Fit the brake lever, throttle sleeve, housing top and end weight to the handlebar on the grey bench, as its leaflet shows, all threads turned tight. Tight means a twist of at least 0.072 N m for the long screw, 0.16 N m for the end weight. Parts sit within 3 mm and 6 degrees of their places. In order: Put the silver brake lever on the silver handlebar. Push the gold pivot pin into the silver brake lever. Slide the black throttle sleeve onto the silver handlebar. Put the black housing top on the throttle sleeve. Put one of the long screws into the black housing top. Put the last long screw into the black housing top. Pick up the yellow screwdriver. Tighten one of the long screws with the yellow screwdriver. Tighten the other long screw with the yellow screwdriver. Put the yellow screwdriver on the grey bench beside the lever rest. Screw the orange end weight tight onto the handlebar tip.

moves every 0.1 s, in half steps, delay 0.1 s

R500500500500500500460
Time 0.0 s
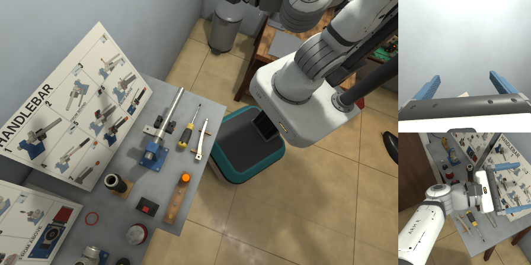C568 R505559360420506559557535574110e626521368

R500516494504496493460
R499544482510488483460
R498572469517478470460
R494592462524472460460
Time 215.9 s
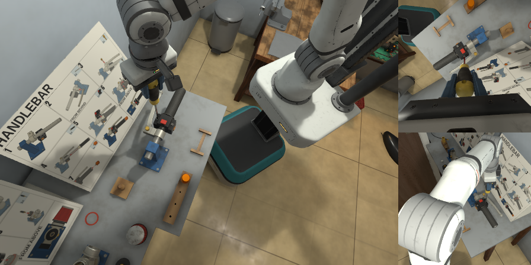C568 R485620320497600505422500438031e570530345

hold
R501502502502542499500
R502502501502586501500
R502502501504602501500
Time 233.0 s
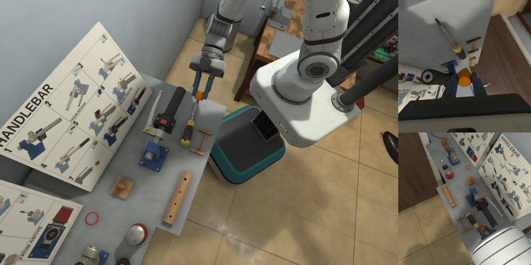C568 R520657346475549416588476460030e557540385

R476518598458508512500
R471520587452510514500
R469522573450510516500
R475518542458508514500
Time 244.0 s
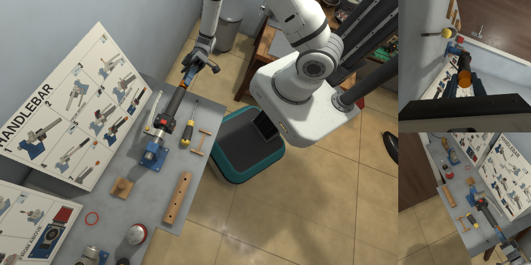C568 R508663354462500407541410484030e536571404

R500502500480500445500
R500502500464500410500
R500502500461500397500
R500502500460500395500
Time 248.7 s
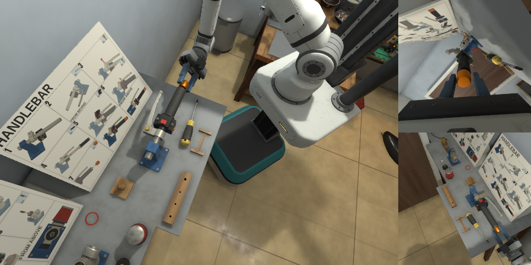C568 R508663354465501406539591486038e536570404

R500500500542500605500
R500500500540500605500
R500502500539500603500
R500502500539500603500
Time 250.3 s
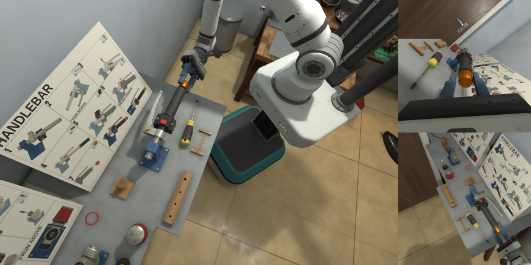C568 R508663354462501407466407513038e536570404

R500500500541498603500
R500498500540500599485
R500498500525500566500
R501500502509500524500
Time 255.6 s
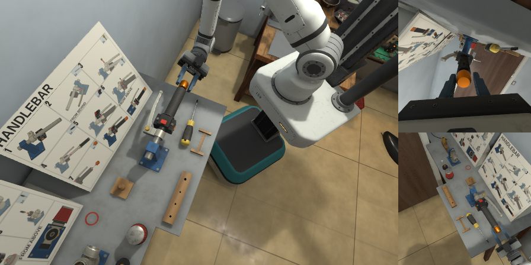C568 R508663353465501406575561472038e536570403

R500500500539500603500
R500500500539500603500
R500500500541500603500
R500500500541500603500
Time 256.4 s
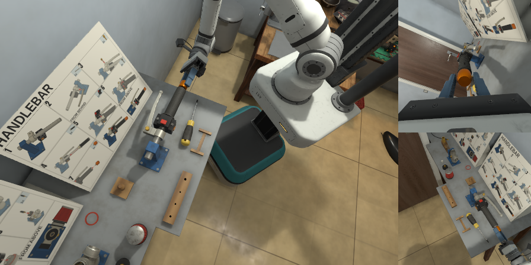C568 R508663353464502407431567528038e536570403

R500500500541500603500
R500500500541500603500
R500500500539498603500
R500500500539498603500
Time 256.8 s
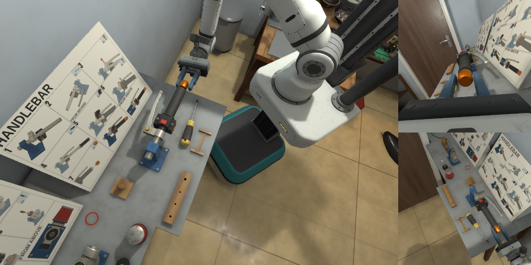C568 R508663353463502407407502537038e536570403

R498500501539500603500
R498500501541500603500
R500500500541500603500
R500498500540500605500
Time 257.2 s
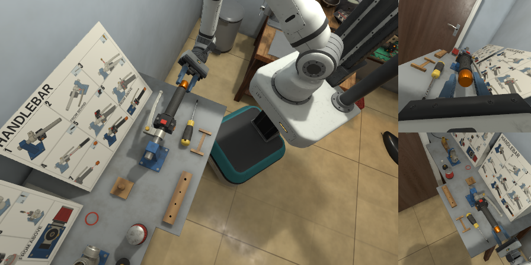C568 R508663353463502407435428525038e536570403

R500498500540500605500
R500498500541500603500
R500498500541500603500
R500498500541498603500
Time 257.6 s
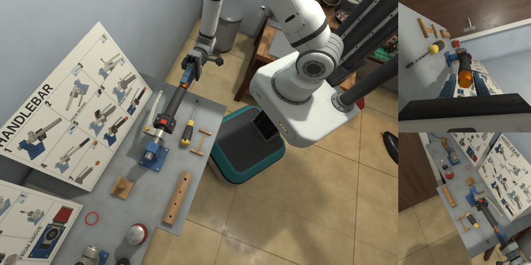C568 R508663353462501407506400497038e536570403

R500500500531498581485
R500500500515500539500
hold
hold
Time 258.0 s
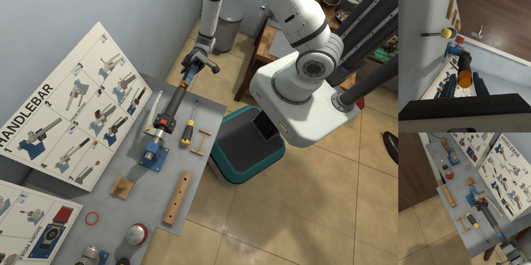C568 R508663353463500407541410483031e536570403

R501500502500500500500
hold
R501500502492500477500
R500502500476500436504
R500502500463500406500
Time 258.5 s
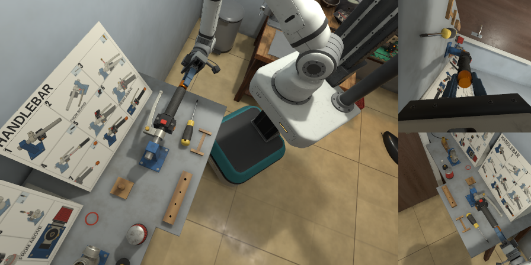C568 R508663353463500407530405488030e536570403

R500502500461500397500
R500504500460500395500
R500504500460500395500
R502504499459500393500
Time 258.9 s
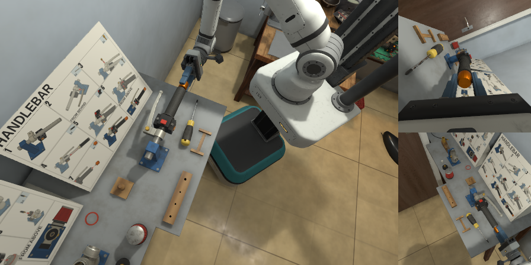C568 R508663353463501407449416520030e536570403

R502504499459500393500
R502506499460500395500
R502506499460500395500
R504506499460500395500
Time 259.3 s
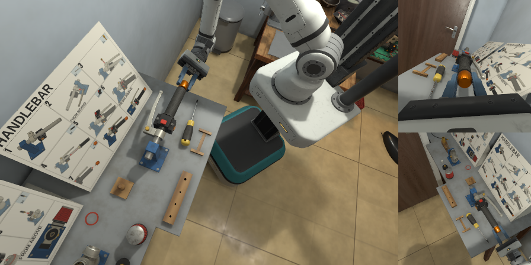C568 R507662353463502407410473535030e536569403

R504506499460500395500
R504506499459500393500
R506504498459500393500
R506504498460500395500
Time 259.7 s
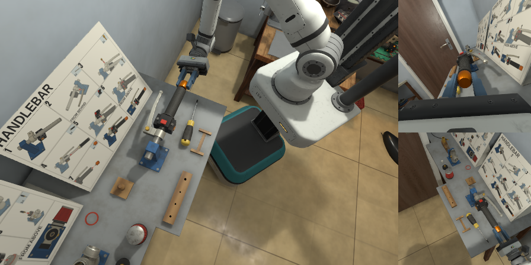C568 R507663353464501407427561529030e536569403

R506504498460498395500
R506504498459498393500
R506502498459498393500
R506502498460498395500
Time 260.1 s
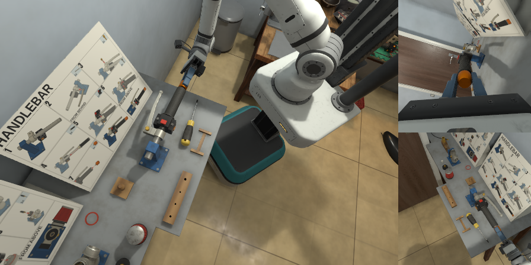C568 R507663353464501407483598507030e536570403

R506502498460498395500
R506500498460498395500
R506500498458498395500
R506500498458498395500
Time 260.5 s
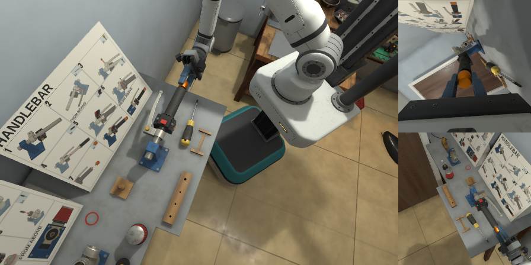C568 R507663353464501407556580479030e536570403

R506500498458498395500
R504498499466498418500
R504498499484498459500
hold
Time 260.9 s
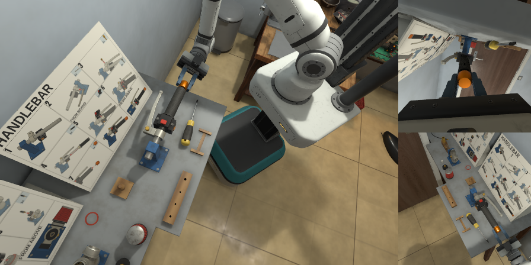C568 R507663353464500407591524465030e536570403

hold
R500500500500500500500
hold
hold
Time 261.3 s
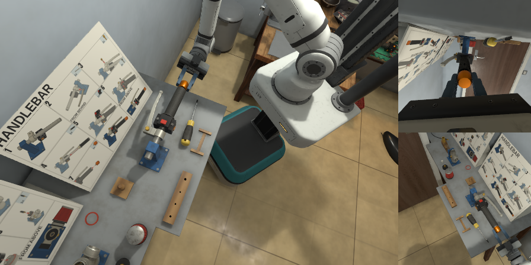C568 R507663353464500407591522465030e536570403

hold
R502500499500500500510
R502498499500500500508
R504498499
hold
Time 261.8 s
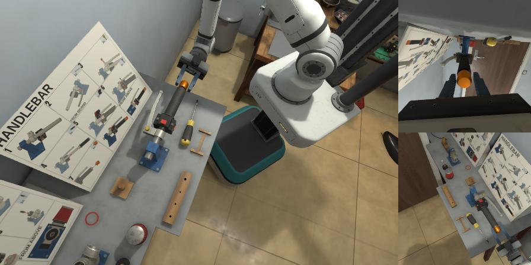C568 R508663353464500407591522465038e536570403

R501500502501500502500
R500500500512498534500
R502500499529498575500
R500500500538500597500
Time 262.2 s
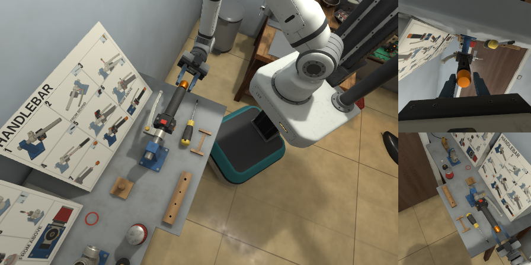C568 R508663353465500406582549469038e536570403

R500500500539500603500
R500502500539500603500
R500502500541500603500
R502500499541500603500
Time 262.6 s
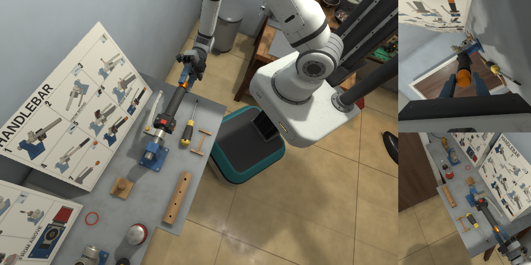C568 R508663353465501406523597493038e536570403

R502500499539500603500
R500500500539500603500
R498500501540500605500
R500500500542500605500
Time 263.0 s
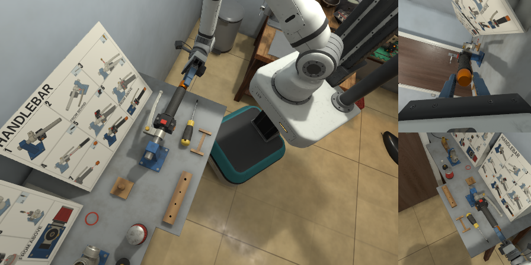C568 R508663353464502407449583521038e536570403

R500502500541500603500
R500500500539500603500
R500500500539498603500
R500500500541500603500
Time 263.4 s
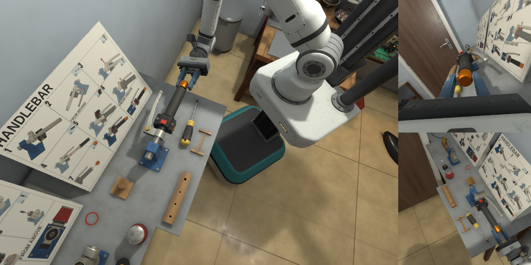C568 R508663353464502407408516536038e536570403

R498500501541500603500
R500500500539498603500
R500500500540498605500
R500500500540500605500
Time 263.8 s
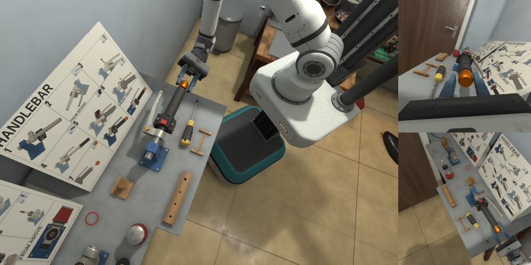C568 R508663353463502407426438528038e536570403

R500498500541500603500
R500498500541500603500
R500498500539500603500
R500500500539500603500
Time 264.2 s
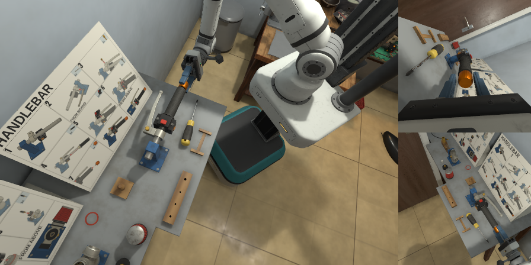C568 R508663353462501407492400502038e536570403

R498498501541500601485
R500498500528500569500
R500500500512500528500
hold
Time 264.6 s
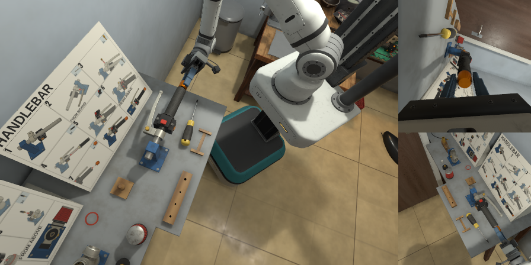C568 R508663353463500407541410483030e536570403

R501500502500500500500
hold
R501500502499500496500
R500500500486500465504
R500500500471500425500
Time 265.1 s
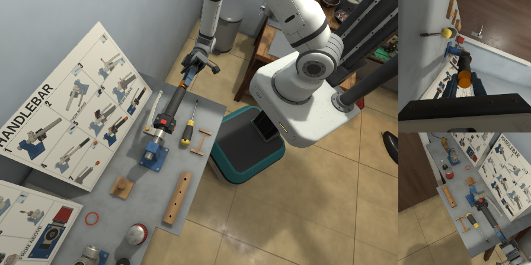C568 R508663353462500407532406487030e536570403

R500502500462500403500
R500502500461500397500
R500504500460500395500
R500504500460500395500
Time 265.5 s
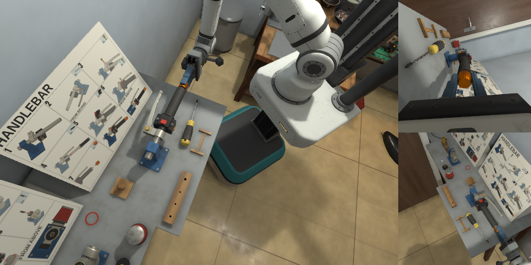C568 R508663353463501407469406512030e536570403

R500504500461500397500
R500506500461500397500
R502506499460500395500
R502506499460500395500
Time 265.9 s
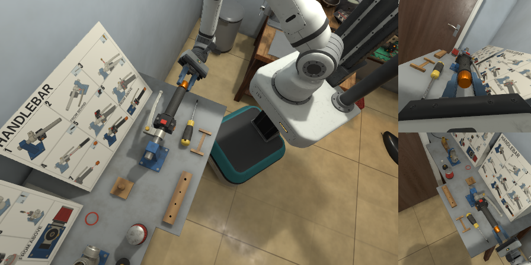C568 R507662353463502407415460533030e536569403

R504506499460500395500
R504506499460500395500
R506506498460500395500
R506506498460500395500
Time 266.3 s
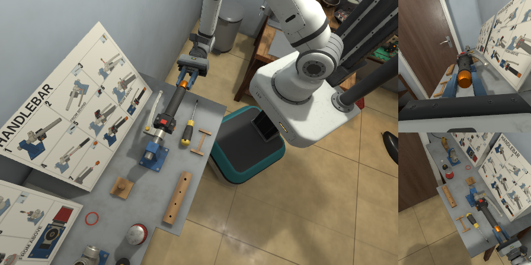C568 R507662353464501407415541534030e536569403

R506506498460498395500
R508504498462498394500
R508504498462498394500
R508502498460498395500
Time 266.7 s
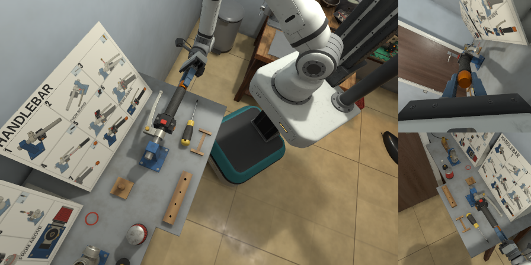C568 R507663353464501407470595513030e536570403

R508502498460498395500
R508502498461498397500
R508500498461498397500
R506500498458498395500
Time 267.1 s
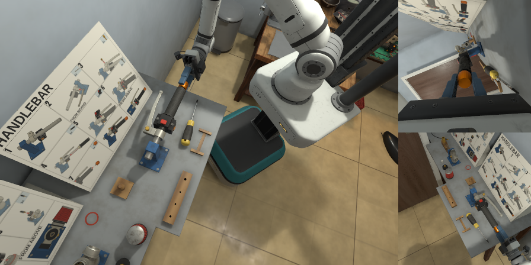C568 R507663353464501407545588483030e536570403

R506498498458498395500
R506498498459498397500
R504498499472500429500
R502502499489500468500
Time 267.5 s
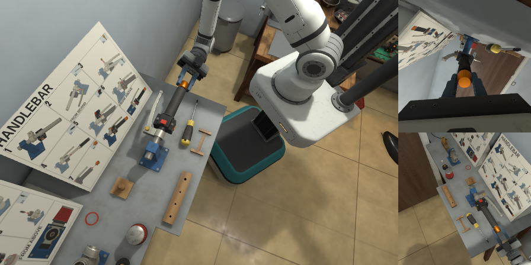C568 R507662353464500407589529465030e536570403

hold
R504502499
R500500500500500500500
hold
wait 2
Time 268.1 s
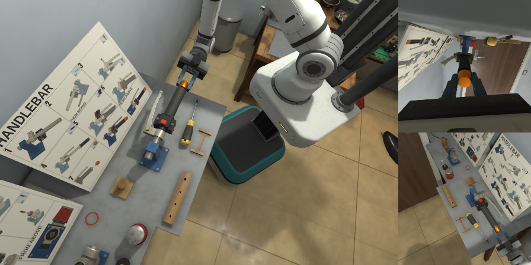C568 R507662353464500407591522465030e536570403

R500500500500500500515
hold
R502502499
R504502499499498498500
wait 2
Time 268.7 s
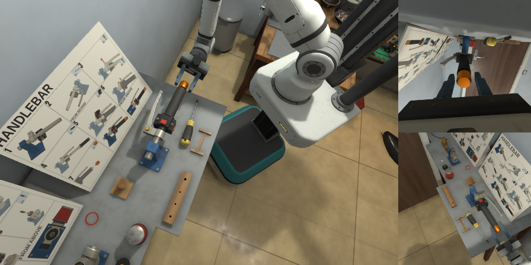C568 R508663353464500407591522465045e536570403

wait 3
R502500506
R503500512
R509500524
R515498537
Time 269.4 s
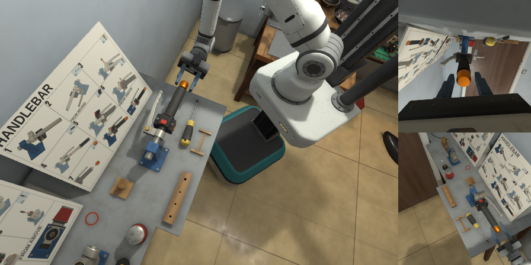C568 R508663355464500407591522465045e537570405

R519498545
R519498546
R515500539
R510500528
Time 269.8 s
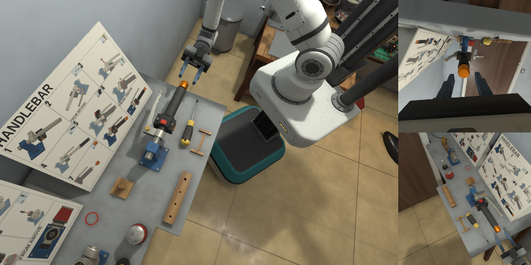C568 R512663364464500407591522465045e542570413

R506500513
hold
R500500500
hold
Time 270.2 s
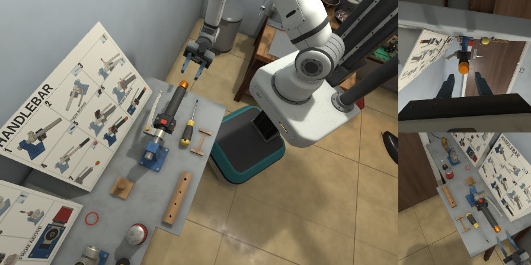C568 R513663367464500407591522465045e543571414

hold
hold
hold
hold
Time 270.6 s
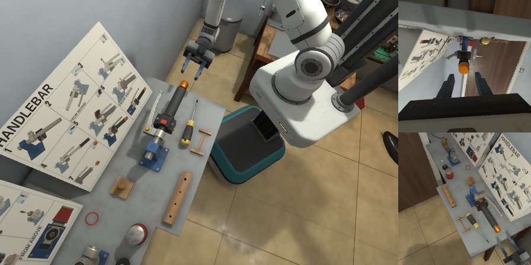C568 R513663367464500407591522465045e543571414

hold
hold
hold
hold
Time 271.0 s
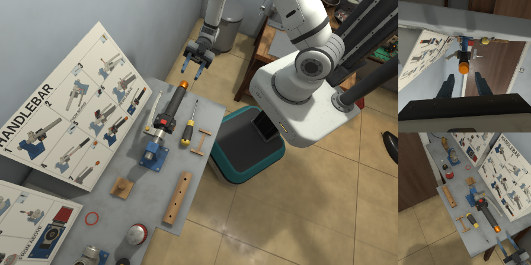C568 R513663367464500407591522465045e543571414

done
